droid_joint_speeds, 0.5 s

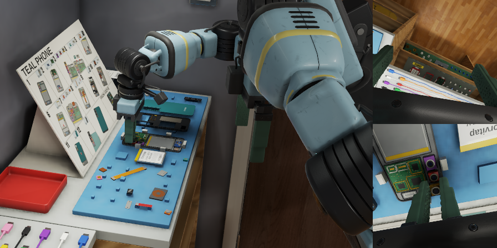R joints 123 65 -97 100 -89 86 -130, 506 -392 34, 0 0 -100, 26 97 0, 14. L joints 160 40 -81 114 -46 106 -96, 330 157 335, 0 0 -100, 0 100 0, 110. Torso joints 375. Base. Camera 538 923 744, -12 -88 -45, -99 10 7

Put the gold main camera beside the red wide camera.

[-0.01, 0.00, 0.00, -0.01, -0.01, -0.02, 0.00, 0.89, 0.00, 0.00, 0.00, 0.00, 0.00, 0.00, 0.00, 0.00, 0.000, 0.000, 0.000, 0.000]
